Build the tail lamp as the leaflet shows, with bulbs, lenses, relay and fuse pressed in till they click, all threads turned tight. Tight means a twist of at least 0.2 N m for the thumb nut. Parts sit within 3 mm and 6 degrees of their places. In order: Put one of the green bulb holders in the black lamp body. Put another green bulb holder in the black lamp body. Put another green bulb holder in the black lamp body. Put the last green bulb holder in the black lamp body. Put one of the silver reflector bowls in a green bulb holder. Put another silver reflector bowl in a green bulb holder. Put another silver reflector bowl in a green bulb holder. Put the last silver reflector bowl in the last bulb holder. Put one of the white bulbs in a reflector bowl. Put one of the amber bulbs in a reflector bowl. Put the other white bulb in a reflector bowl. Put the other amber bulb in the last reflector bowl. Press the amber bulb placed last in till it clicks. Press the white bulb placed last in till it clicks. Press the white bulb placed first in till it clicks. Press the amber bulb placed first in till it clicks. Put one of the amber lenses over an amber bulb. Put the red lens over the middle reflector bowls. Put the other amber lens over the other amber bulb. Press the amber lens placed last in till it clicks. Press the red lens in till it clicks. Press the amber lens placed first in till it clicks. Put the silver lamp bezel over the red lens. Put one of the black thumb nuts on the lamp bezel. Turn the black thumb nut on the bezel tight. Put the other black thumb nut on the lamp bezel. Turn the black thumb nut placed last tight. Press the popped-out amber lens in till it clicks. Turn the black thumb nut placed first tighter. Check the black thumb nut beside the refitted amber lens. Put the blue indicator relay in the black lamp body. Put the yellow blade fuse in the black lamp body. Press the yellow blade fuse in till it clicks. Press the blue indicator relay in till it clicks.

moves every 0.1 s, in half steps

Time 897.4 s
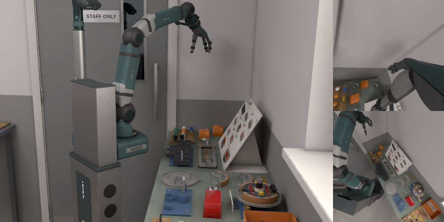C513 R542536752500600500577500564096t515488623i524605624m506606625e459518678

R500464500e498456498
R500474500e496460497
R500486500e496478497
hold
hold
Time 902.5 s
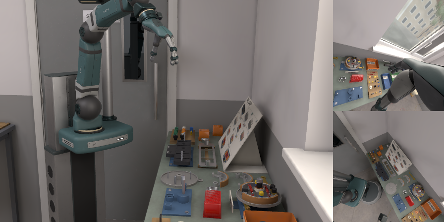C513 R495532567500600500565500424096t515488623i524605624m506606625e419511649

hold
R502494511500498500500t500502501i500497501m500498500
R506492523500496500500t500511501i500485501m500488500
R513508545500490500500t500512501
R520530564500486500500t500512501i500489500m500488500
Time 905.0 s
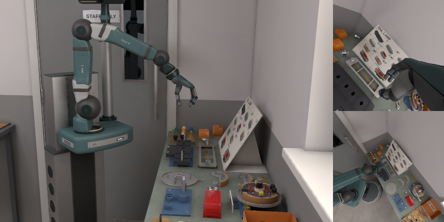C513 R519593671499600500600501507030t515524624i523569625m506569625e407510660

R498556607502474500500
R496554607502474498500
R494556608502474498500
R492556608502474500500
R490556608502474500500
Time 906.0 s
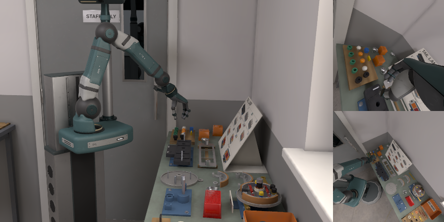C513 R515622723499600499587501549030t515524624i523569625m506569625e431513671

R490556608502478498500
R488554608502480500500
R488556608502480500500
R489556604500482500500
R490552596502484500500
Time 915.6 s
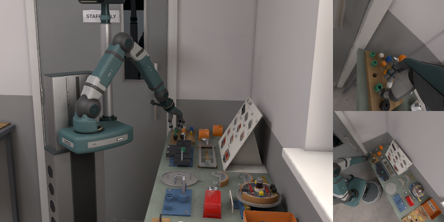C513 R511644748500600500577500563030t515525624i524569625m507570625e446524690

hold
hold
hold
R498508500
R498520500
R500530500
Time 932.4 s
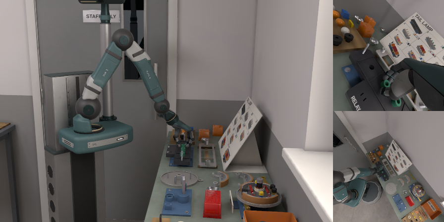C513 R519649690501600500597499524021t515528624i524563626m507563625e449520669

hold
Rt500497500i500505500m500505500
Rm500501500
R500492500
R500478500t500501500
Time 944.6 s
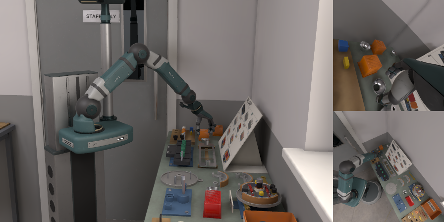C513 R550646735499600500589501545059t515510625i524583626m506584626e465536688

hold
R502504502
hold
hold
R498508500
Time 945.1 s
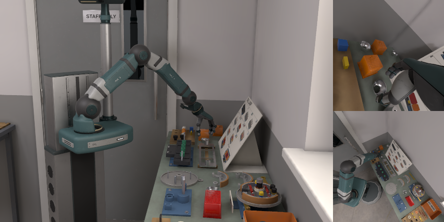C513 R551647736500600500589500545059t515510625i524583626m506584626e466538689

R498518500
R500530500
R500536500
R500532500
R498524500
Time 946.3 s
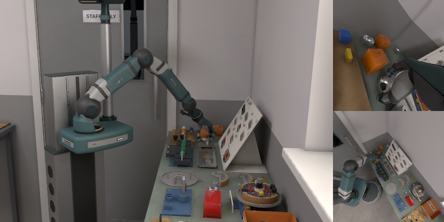C513 R551655736500600500589500545051t515514625i524579626m506580626e469542690

Rt500504500i500495500m500495500
Rt500504500i500494500m500495500
Rt500504500i500494500m500495500
Rt500499500i500494500m500499500
Rt501504499i499498499m500498499
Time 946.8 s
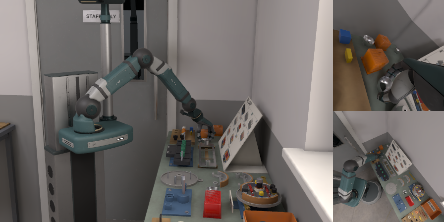C513 R551655736500600500589500545045t515515625i524573626m506576626e469542690

Rt501509499i499497499m500497499
Rt501511498m500497499
R498492498i500496499m500496499
R497476495
R489462482500502500500t500508499
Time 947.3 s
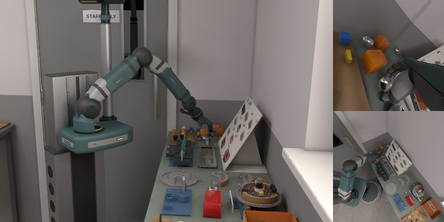C513 R550652735500600500589500545043t515517624i524574625m506575625e469541690

R478452460500506500500
R465454433500510500500
R454466413500512500500
R447478404500512500500
R446482402500514502500
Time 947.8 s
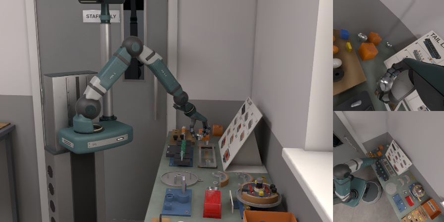C513 R540643716501600500593499537043t515517624i524574625m506575625e459528680

R446482400500516502500
R446484398500516502500
R446484398500518500500
R446484398500518502500
R449486402498518502500
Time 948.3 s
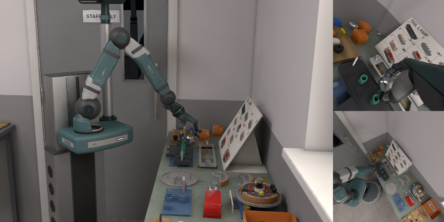C513 R525639690500600501598500522043t515517624i524574625m506575625e446518669

R454488409498518502500
R466496427500516500500
R478510452500510500500
R490514474498504502500
hold
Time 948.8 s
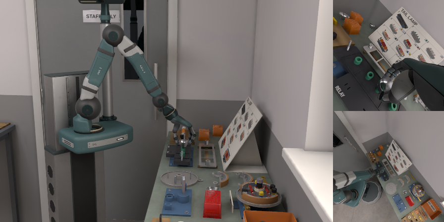C513 R519640678500600500599500512043t515517624i524574625m506575625e439515664

hold
hold
hold
R500514500
R500526502
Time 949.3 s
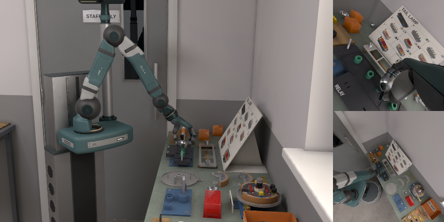C513 R518642677500600500599500512043t515517624i524574625m506575625e440516664

R500532502
R500530500
R500520500
hold
hold
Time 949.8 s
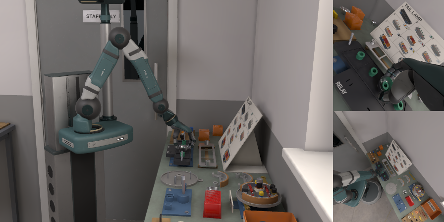C513 R519647678500600500599500513043t515517624i524574625m506575625e446518665

hold
Rt500504500i499498500m500498500
Rt500501500i500499500m500499500
Rt500498500i500502500m500502500
Rt500496500i500504500m500504500
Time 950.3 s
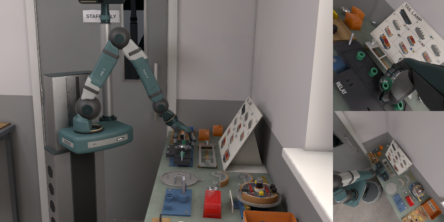C513 R519646678500600500599500513046t514515624i524575625m506576625e446518665

Rt500493500i500509500m500508500
hold
Rt501496500
Rt501499500
Ri499501500
hold
R500492500
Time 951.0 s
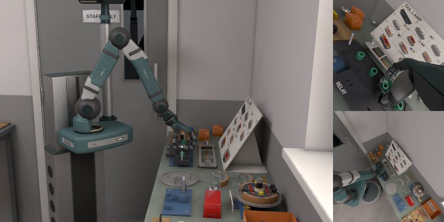C513 R519646678500600500599500513059t515510624i524584625m506584625e446518665

R500478500
R504468490
R514466474500506500500
R528476452500512500500
R542490430500518500500
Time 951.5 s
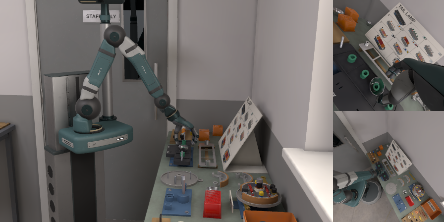C513 R522640673500600500600500508059t515510624i523584625m506584625e441516663

R551500413500522500500
R555504404500522500500
R549506401500522500500
R545506398500522498500
R540504395498522498500
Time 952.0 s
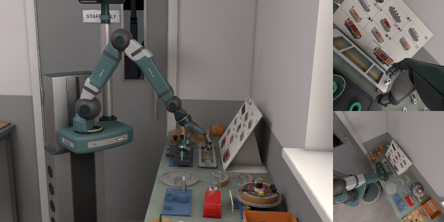C513 R535641650500600500599500488059t515510624i523584625m506584625e450520655

R536504393498520500500
R531504390498520500500
R525506389500522500500
R519504388500522498500
R513504389498520498500
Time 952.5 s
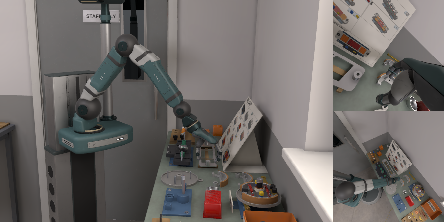C513 R543642622500600501595500470059t515510624i523584625m506584625e456525645

R507504388498520500500
R502504389500520500500
R498504388500520500500
R493504387498518500500
R489506395498518500500
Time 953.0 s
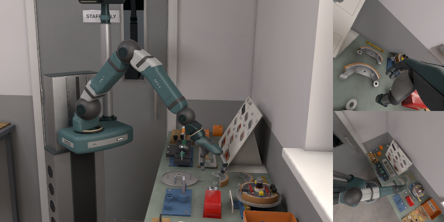C513 R544643594500600500588501453059t515510624i523584625m506584625e459531634

R489506407498516500500
R492512428500512500500
R495518455
R498516477498504500500
R497508491
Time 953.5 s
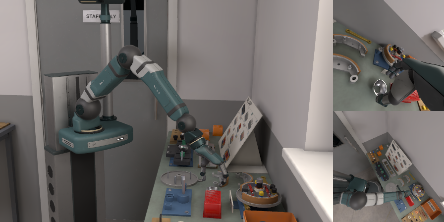C513 R543647578500600500584501445059t515510624i523584625m506584625e461535627

hold
hold
R500500500500500500500
R500504500
R500514500
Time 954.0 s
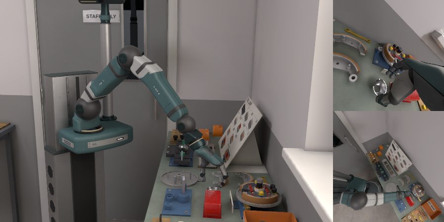C513 R542647578500600500584500445059t515510624i523584625m506584625e461536626

R500524500
R502534500
R502536500
R500528500
R498518500
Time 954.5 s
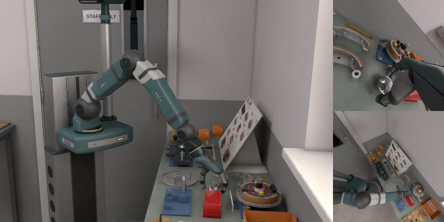C513 R543655578500600500584500445059t515510624i523584625m506584625e464540625

hold
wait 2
Rt500505500i500495500m500495500
hold
Rt500505500i500495500m500495500
Rt500504500i500495500m500495500
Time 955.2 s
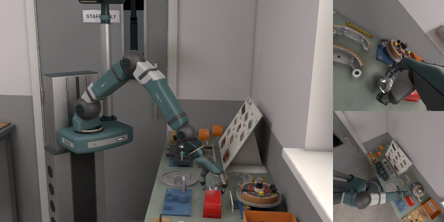C513 R542655578500600500584500445051t515514624i523579625m506579625e464540624

Rt500504500i500495500m500495500
Rt500504500i500495500m500495500
Rt500504500i500495500m500495500
Rt499500500i501500500m500499500
Rt500505499i500499500m500498499
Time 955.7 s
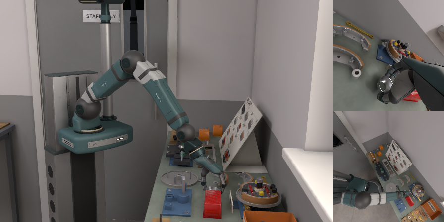C513 R542655578500600500584500445044t515515625i524574625m506574626e464540624

Rt500509499i500498500m500497499
R499492504t501509499
R499480508t501509499i499495499m500495499
R492468523500496500500
R484462548500494500500
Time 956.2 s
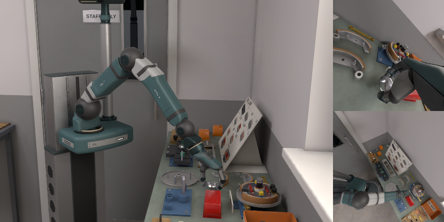C513 R541651581500600500584500446042t515517624i523574625m506574626e462537626

R476462573500490500500
R469464590500488500500
R467466598500486500500
R467464600500486500500
R467464600502484502500
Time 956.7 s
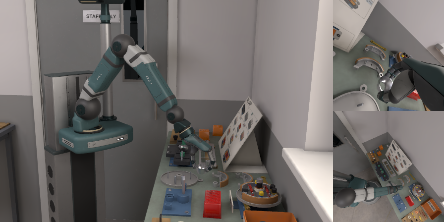C513 R533641605501600499590499457042t516517624i523574625m506574626e453525638

R469466602502484502500
R470468596502484500500
R473470589500484500500
R480476572500486500500
R487484553502490502500
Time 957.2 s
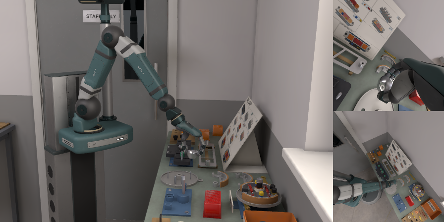C513 R526634626501600499595499469042t516517624i523574625m506574626e441516649

R493492531
R498496514502498500500
hold
hold
hold
B500500494
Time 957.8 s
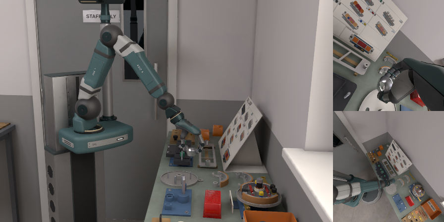C513 R525633628500600500596500470042t516517624i523574625m506574626e439516651

B500500484
B500500471
R498500498 B500500459
R498500498500500500500 B500500449
B500500440
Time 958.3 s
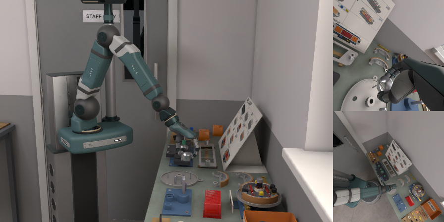C513 R518633612500600500591500458042t516517624i523574625m506574626e436516647

B501500433
B501500426
R498500498 B501500421
B501500419
B501500419
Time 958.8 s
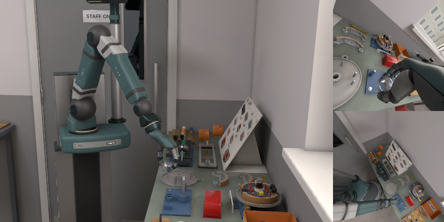C513 R497633582500600500576500434042t516517624i523574625m506574626e428516638

B501500420
B501500422
B501500428
R500500500 B501500434
B501501442
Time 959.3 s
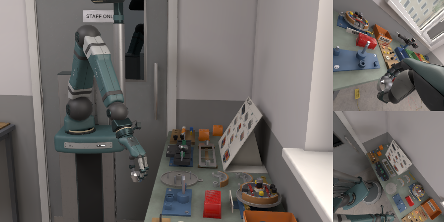C513 R470633560500600500556500417042t516517624i523574625m506574626e418516632

B501501451
R500500500 B501501463
B502501474
B501501486
R502500500 B496501495
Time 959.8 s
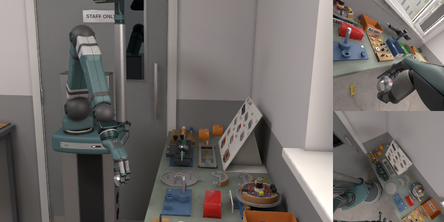C513 R458633553500600500547500412042t516517624i523574625m506574626e413516629

B483501500
B468501504
B457500510
B457499512
B467499511
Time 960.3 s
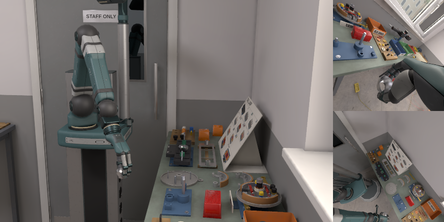C513 R459633570500600500546500411042t516517624i523574625m506574626e414516645

B483499509
B496499512
B501499517
B501499525
B500499536
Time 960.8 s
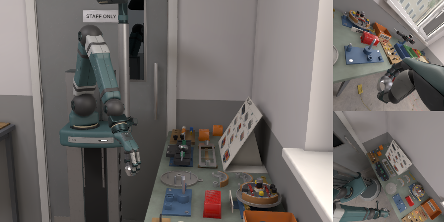C513 R467633576500600500552500414042t516517624i523574625m506574626e417516650

R502498502 B500499549
B500499559
B500499567
R500500502 B500499573
B500499578
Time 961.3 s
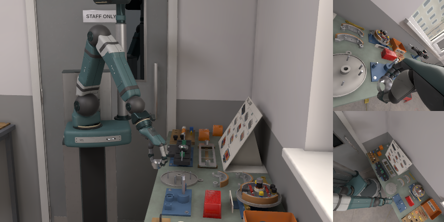C513 R492633595500600500570500429042t516517624i523574625m506574626e426516654

B500499580
R502500500 B499499581
B499500581
B500500577
B500500572
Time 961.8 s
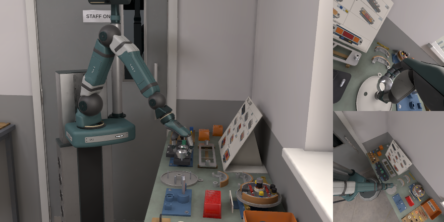C513 R516633625500600500588500452042t516517624i523574625m506574626e436516663

B500500564
B500500555
R498500500 B500500545
B499500534
B499500523
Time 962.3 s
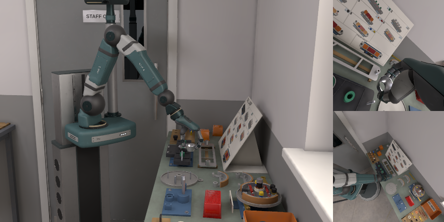C513 R526633645500600500595500468042t516517624i523574625m506574626e440516670

R500498500 B500500511
R500498498
hold
R498500500
hold
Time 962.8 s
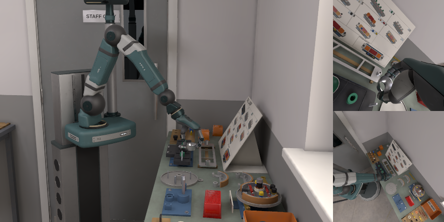C513 R526633646500600500595500469042t516517624i523574625m506574626e441516670

hold
hold
hold
R495492507500498500500
R489488516
R478498535500494500500
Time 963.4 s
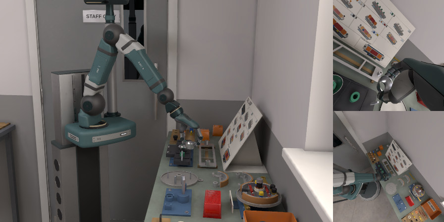C513 R525632648500600500595500470042t516517624i523574625m506574626e439515671

R469514550500490500500
R466526557500488500500
R469530552500490500500
R478530537500492500500
R488526520
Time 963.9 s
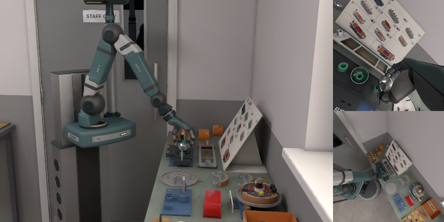C513 R517639660500600500598500478042t516517624i523574625m506574626e437514674

R496516510
R499504504502500500500
R500500502
hold
hold
hold
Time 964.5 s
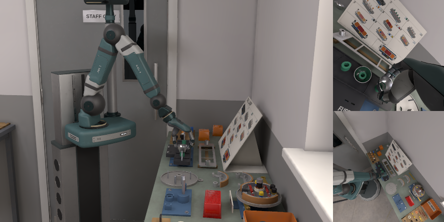C513 R517640661500600500598500478042t516517624i523574625m506574626e439515674

R502512500500498502500
R502526500
R502532500
R500528500
R500516500
